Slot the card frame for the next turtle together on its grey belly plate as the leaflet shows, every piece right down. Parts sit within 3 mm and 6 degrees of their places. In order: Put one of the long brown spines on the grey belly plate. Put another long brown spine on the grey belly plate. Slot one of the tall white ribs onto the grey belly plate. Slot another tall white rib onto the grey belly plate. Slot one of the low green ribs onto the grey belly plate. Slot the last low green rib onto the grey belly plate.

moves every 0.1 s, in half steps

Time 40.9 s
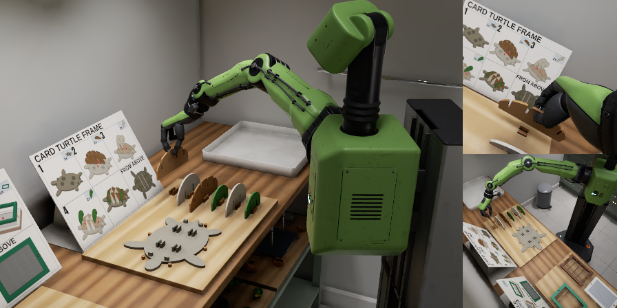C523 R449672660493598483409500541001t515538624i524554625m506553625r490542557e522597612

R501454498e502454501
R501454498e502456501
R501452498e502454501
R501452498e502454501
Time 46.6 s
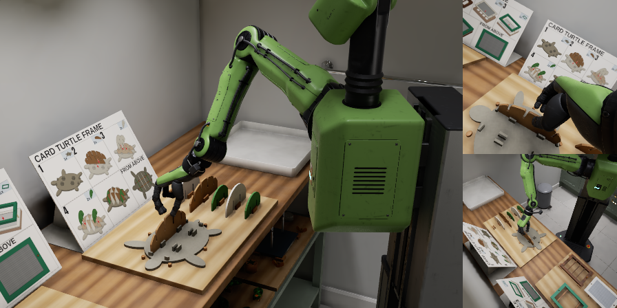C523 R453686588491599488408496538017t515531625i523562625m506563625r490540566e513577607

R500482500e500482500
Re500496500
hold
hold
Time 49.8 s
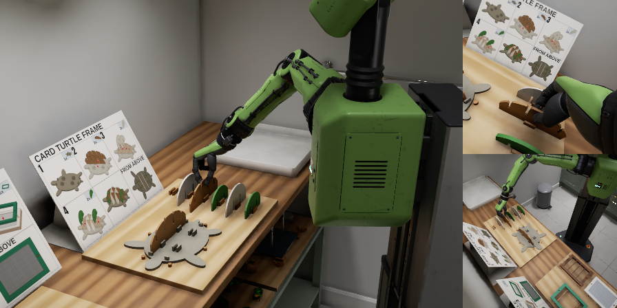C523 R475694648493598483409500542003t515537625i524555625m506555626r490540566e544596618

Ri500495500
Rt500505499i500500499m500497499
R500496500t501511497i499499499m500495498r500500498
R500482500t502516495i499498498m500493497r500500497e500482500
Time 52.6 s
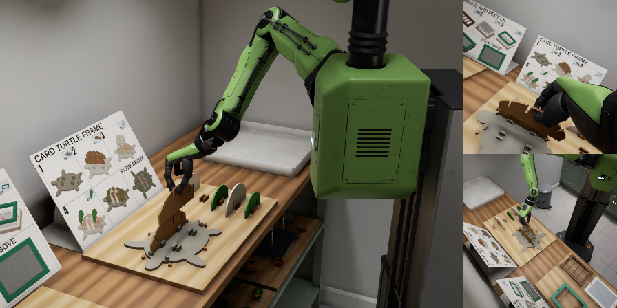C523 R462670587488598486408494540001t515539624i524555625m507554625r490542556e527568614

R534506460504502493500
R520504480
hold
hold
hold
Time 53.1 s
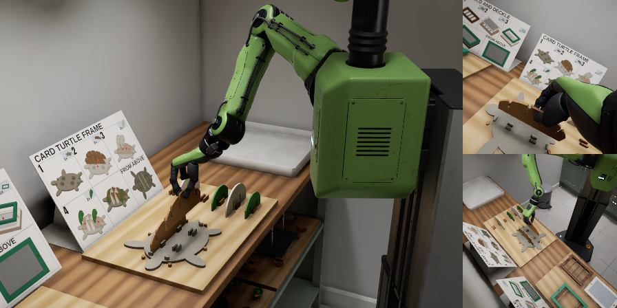C523 R465671583490599488409496540001t515539624i524555625m507554625r490542556e523566613

hold
R500502500
R500510500e504512501
R501524498e504528501
R501540498e498538499
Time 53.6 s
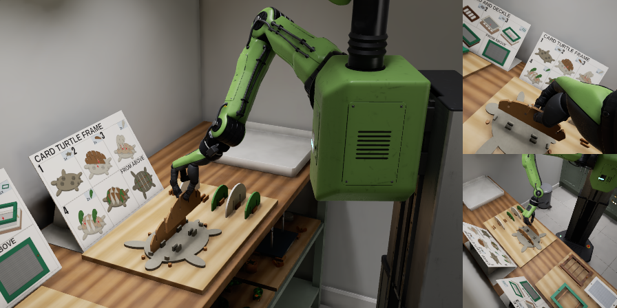C523 R465673583490599488409496540001t515539624i524555625m507554625r490542556e524569613

R498552499e488540495
R497558500e485542493
R498554499e490542497
R500552497e496544499
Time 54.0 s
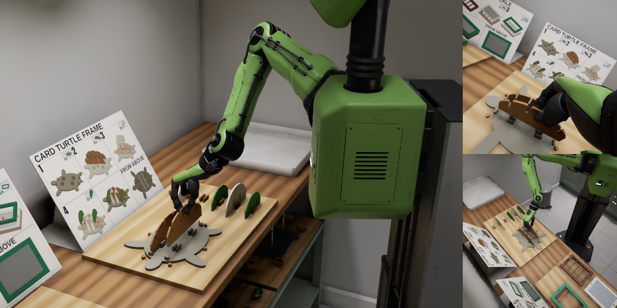C523 R465684583492599487409497540001t515539624i524555625m507554625r490542556e521578612

R500548497e498544499
R500540497t501510497m499493497r500501500e510548503
R500526497e518542507
Re512520505
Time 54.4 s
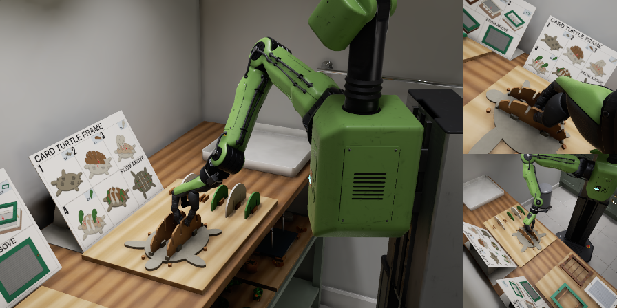C523 R465692583490599488409496540000t515539624i524555625m506554625r490543556e523588613

hold
hold
R499502502
hold
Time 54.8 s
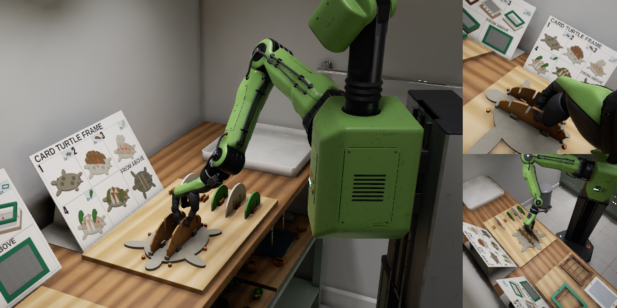C523 R465692583490599488409496540001t515539624i524554625m506554625r490543556e523588613

Rt501506498i499497499m500497498
R503502500t500501500i500499500m500499500
Rt500499500i500501500m500501500
Rt500497500i500503500m500503500
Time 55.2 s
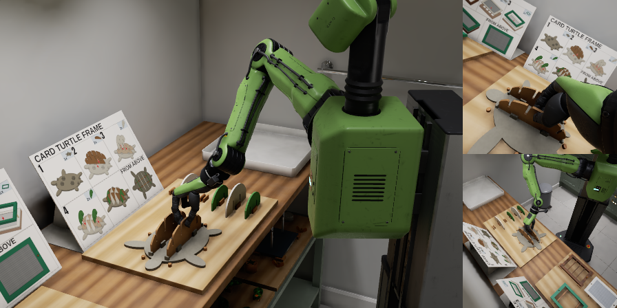C523 R465692583490599488409496540002t515538625i524555625m506555625r490543556e523588613

Rt500496500i500504500m500504500
Rt500494500i500507500m500508500r500499502
Ri500505500m500506500r500499505
Rr500499505
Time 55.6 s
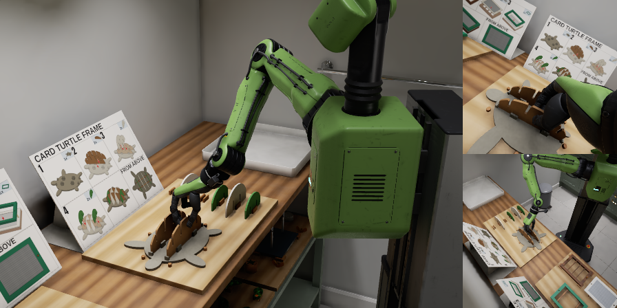C523 R465692583490599487409496540014t515532624i524561625m506562625r490542558e523588613

Rr500499505
R500496500i500501500r500499505
R500488500r500499504e504490501
R500474500r500499503e504476501
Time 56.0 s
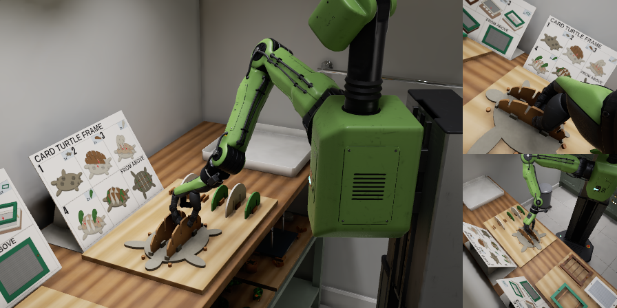C523 R465691583490599487409496540017t515531624i524563625m506563625r490541564e524587613

R501458498r500499502e506464502
R501446498e510458503
R500440500e513458506
R500444500e510458503
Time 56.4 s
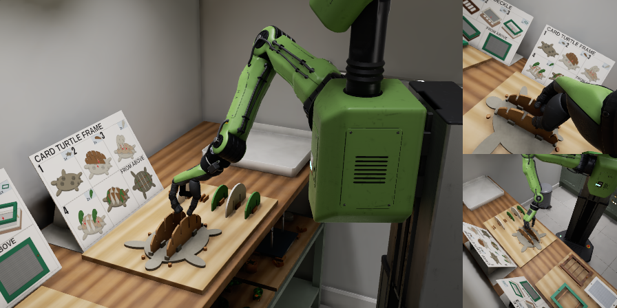C523 R465681583489599488409495540017t515531624i524563625m506563625r490540566e525579613

R502448501e504456501
R502450501e502456501
R502450501e502456501
R502450501e500454500
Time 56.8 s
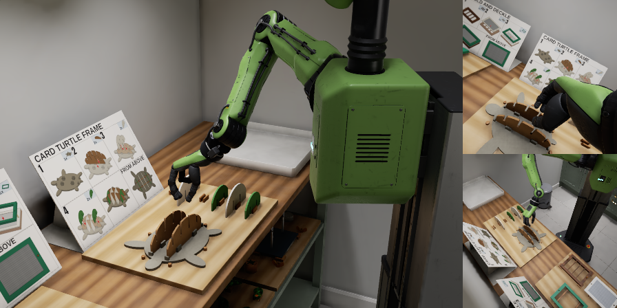C523 R465671583488599488409494540017t515531624i524563625m506563625r490540566e525569614

R502450501e500454500
R502454501e496454499
R502464501e488452495
R500478500e490470497
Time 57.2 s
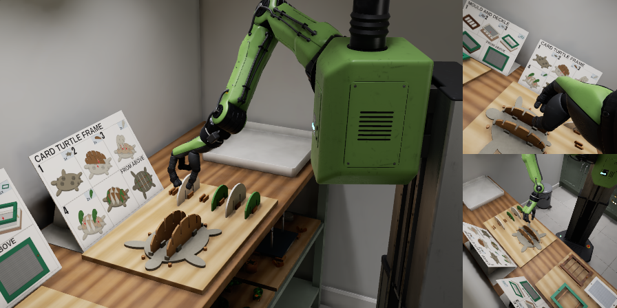C523 R465662583490599487409496540017t515531624i524563625m506563625r490540566e524559613

hold
hold
hold
hold
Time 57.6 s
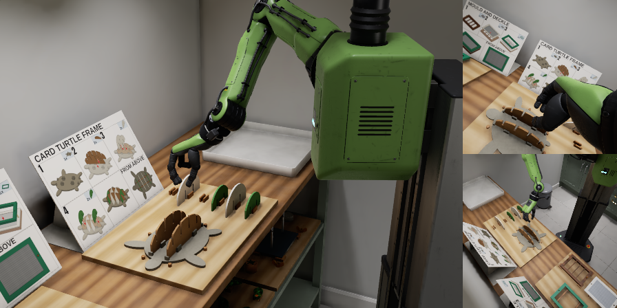C523 R465661583490599487409496540017t515531624i524563625m506563625r490540566e524557613

R511514518504500498500t500497500i500502500m500503500
R526530538507500495500
R542546559510500495500
R551554572512500495500
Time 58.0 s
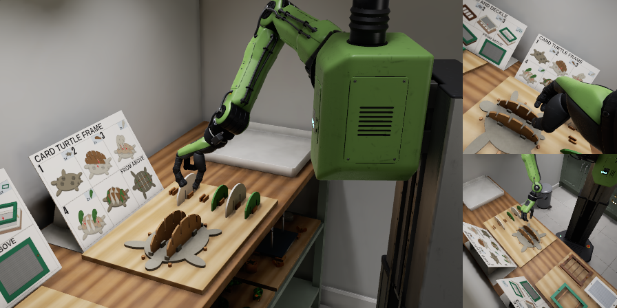C523 R470667590492599492408496540022t515528624i524565625m506565625r490540566e532564616

R555560581514502493500
R556560579514502493500
R556560579514502493500
R556558576515502495500
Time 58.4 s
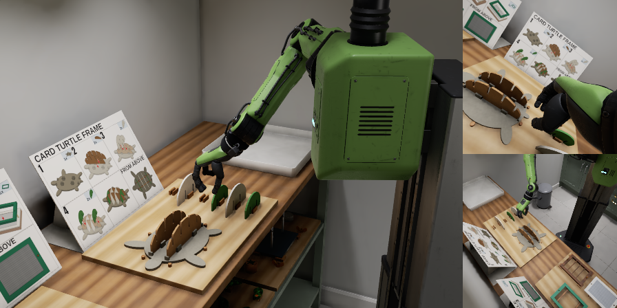C523 R482680608497600501409497541022t515528624i524565625m506566625r490540566e551578618

R553554571515500495500
R549550563512500495500
R538538551510502495500
R526528535508502496500
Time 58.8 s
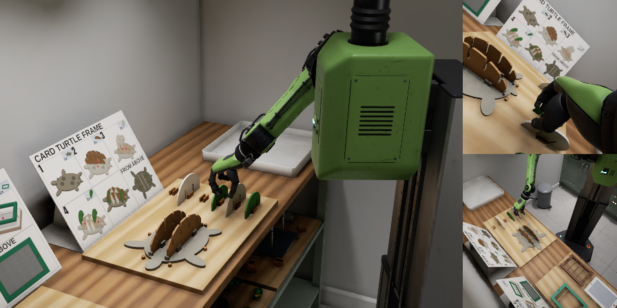C523 R492690621501600510409497541022t515528624i524565625m506566625r490540566e564589615

R511514518
R503504505
hold
hold
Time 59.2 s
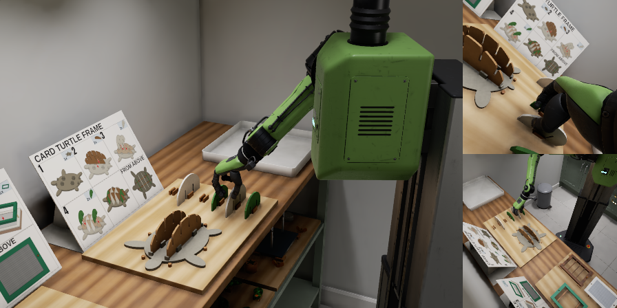C523 R494692624502599512409497541022t515528624i524565625m506566625r490540566e566592614

R509500518503500497500t500503500m500499500
R517502536502500494500t501508498i499498499m500497499r500500499
R522504545504502493500t500503500i499500500m500499500r500501500
R521504544505502494500t500505499i500498500m500498499r500500499
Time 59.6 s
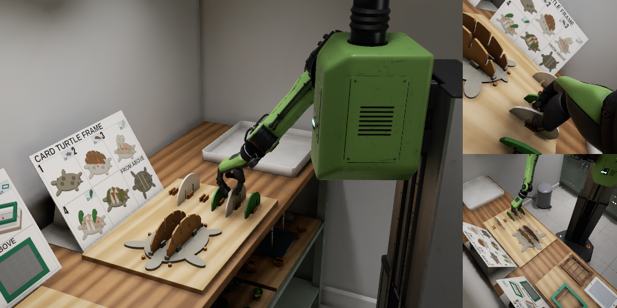C523 R498693631506599514409499542016t515533624i523564625m506564625r490540566e564589615

R516504537t499501501i501498501m500496501r500500501
R514502527503500497500t500503500i501497500
R510500513i500496500m500496500
Rt500504500i500495500m500494500
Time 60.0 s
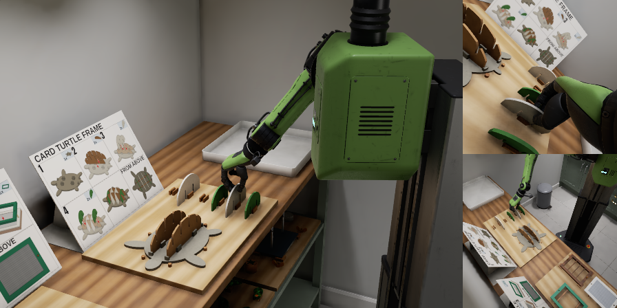C523 R500693636508598516409500542010t515535624i524560625m506559625r490540566e564587616

R500500500
Rt500503500i500495500m500495500
Rt500504500i500495500m500494500
Rt500499500i500495500m500499499
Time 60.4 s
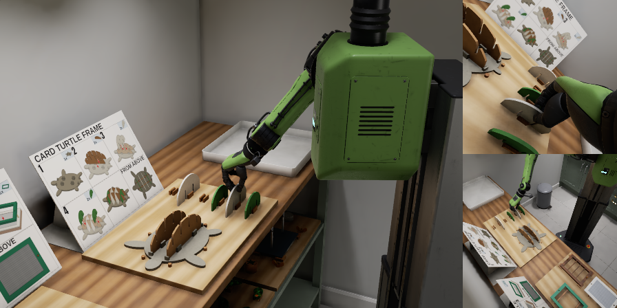C523 R500693636508598516409500542002t515537625i524555626m506554626r490540566e564588616

Ri500495500m500500499
Rt500505498i499499499m500497498r500500499
Rt501511496i499498498m500495498r500500497
Rt501515496i498497498m499494498
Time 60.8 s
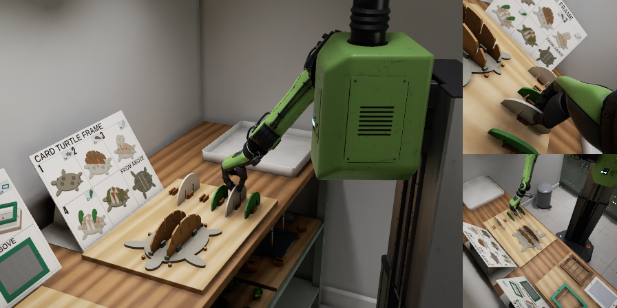C523 R500693636508598516409500542001t515538624i524554625m507554625r490540565e564588616

Rt501513496r500500497
Ri499495498r500500497
Rt501510496m500493497
Rr500500497
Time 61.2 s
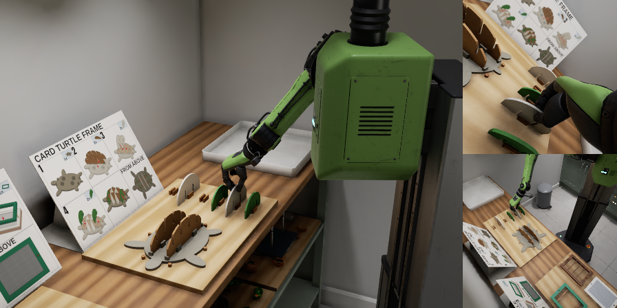C523 R500693636508598516409500542001t515538624i524554625m506554625r490540561e564588616

R500496500e500494500
R501484498t501511496r500501497e500482500
R501470498e500470500
R501468498e500468500
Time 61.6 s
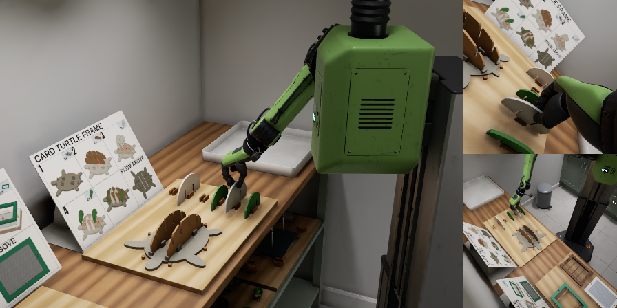C523 R500689636508598516409500542001t515538624i524554625m507553625r490541558e564584616

R501480498i499496499r500501498e500480500
Re500494500
hold
Rt501511497r500501499
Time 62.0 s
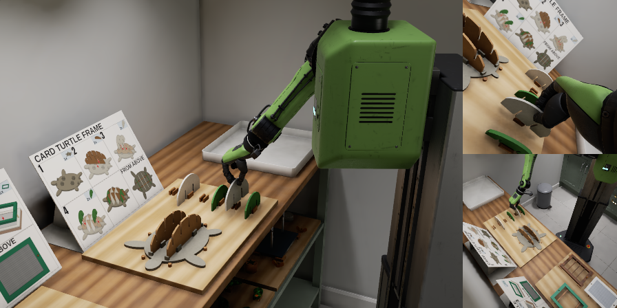C523 R500688636508598516409500542001t515538624i524554625m507553625r490542556e564582616

hold
hold
R491498482498492499500
R480494459497482500500
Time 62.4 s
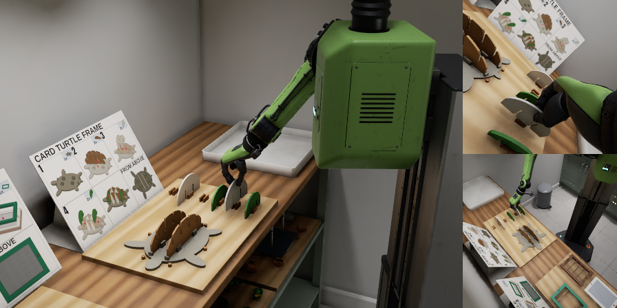C523 R499688634507599515408501538001t515538624i524555626m507553625r490543556e564582616

R462486434494468500500
R448476416493458502500
R440468413493450502500
R441462418495448503500
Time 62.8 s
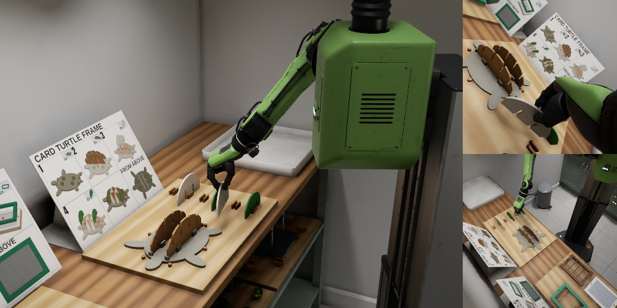C523 R488682617502599513400501508001t515538624i524555626m507553625r490543556e559579617

R443458425496448505500
R443452431498450506500
R447450436499450504500
R450450439499448504500
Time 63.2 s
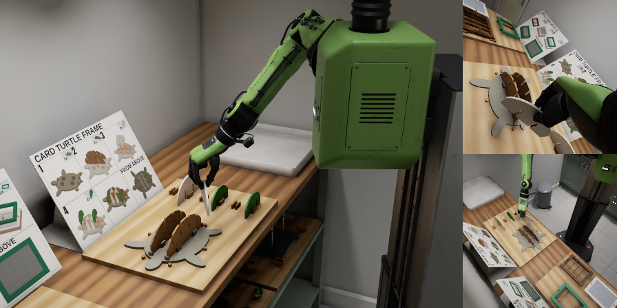C523 R476672603494599511404497471001t515538624i524555626m507553625r490543556e549571618

R453450444500448503500
R455448448502450504500
R458446451502450504500
R462444452502448504500
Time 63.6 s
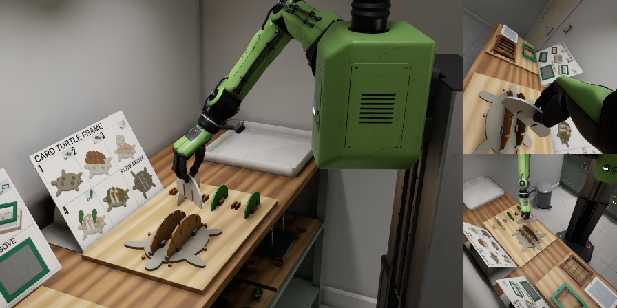C523 R467661592488599509422496438001t515538624i524555626m507553625r490543556e536560617

R465442455502448504500
R467440459502450504500
R470442464503452503500
R476446469503456503500
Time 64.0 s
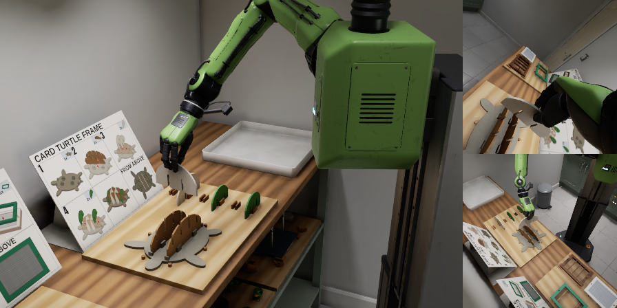C523 R460649583483598505450496414001t515538624i524555626m507553625r490543556e525549613

R484454476500466503500
R489464482500474503500
R494480492502484501500
hold
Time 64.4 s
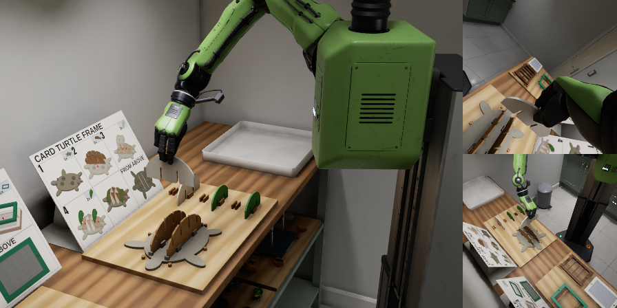C523 R457643580481598503465496407001t515538624i524555626m507553625r490543556e520543610

R500498500m499493496
hold
hold
R501504498
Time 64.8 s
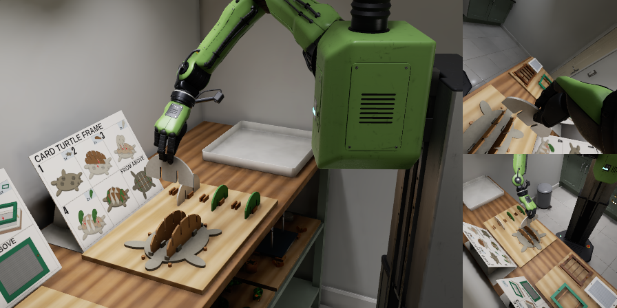C523 R457643580481598503465496407001t515538624i524555626m506553625r490543556e520543610

R501512498e502514501
R500524500e502526501
R497536500e502538501
R497544500e500544500
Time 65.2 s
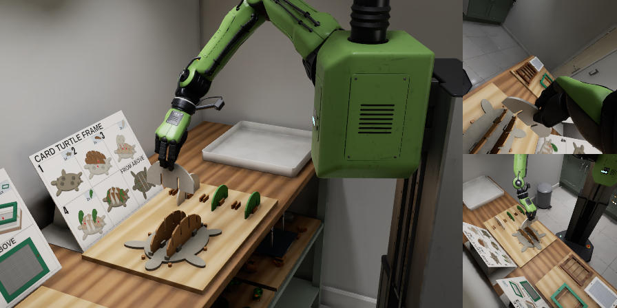C523 R457649580481598503464496407001t515538624i524555626m506553625r490543556e520548610

R498552499e502548501
R500558497e502550501
R500556497e502550501
R498550499e502546501
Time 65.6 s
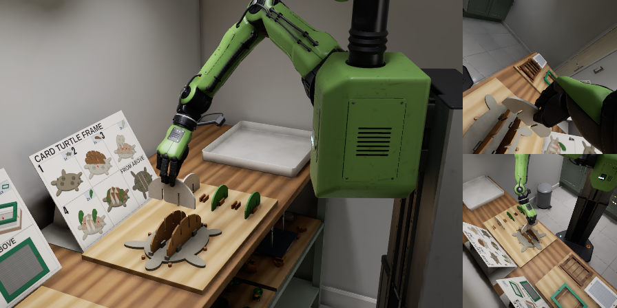C523 R458660580480598504464497407001t515538624i524555626m506553625r490543556e520558610

R496546499e502546501
R496550499e502546501
R496550499e502546501
R497548500e502546501
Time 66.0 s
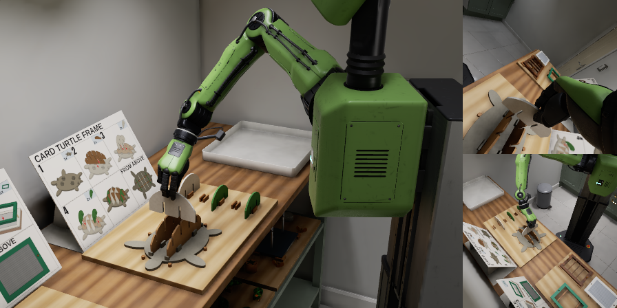C523 R458670580480598504464497407001t515538624i524555626m506553625r490543556e520568610

R496548499e502546501
R497550497e502546501
R497550497e502546501
R496550499e502546501
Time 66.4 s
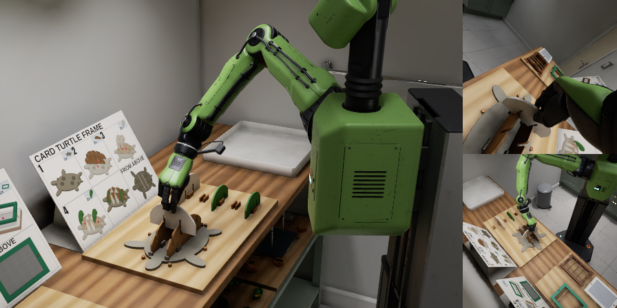C523 R458680580480598504464497407001t515538624i524555626m506553625r490543556e520578610

R496548499e502546501
R496548499e502546501
R496544499e502546501
R497534500e503542500
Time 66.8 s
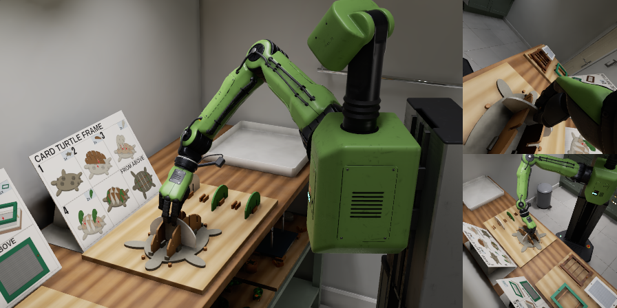C523 R458690580480598503464496407001t515538624i524555626m506553625r490543556e520588610

R498522499e502528501
R498510499e502512501
R501502498
hold
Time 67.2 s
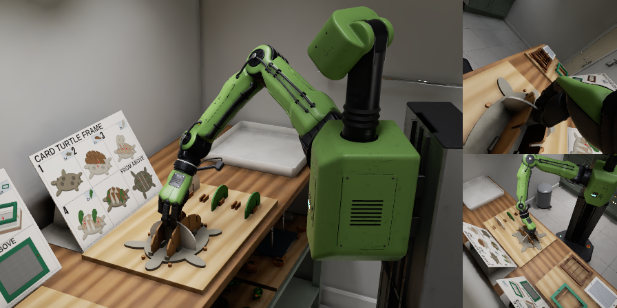C523 R457691580481598503465496407000t515538624i524554626m506553625r490543556e520591610

hold
R502502501t500506498i499497499m500496498
Rt500501500i500499500m500499500
R502502501t500499500i500501500m500501500
Rt500497500i500503500m500503500
Rt500496500i500504500m500504500
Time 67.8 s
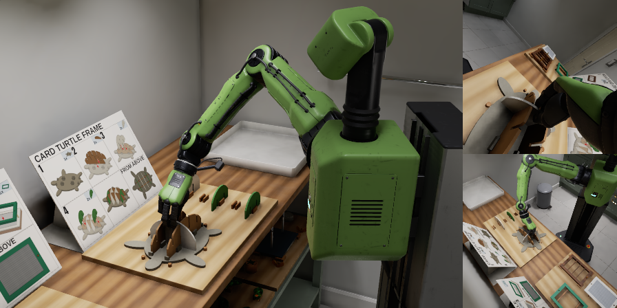C523 R457692580481598503465496407004t515536625i524556626m506554625r490543556e520591610

Rt500493500i500508500m500508500r500499502
R502500501499500502500t500495500i500506500r500499505
Rr500497506
R500498500500500500500r500498506
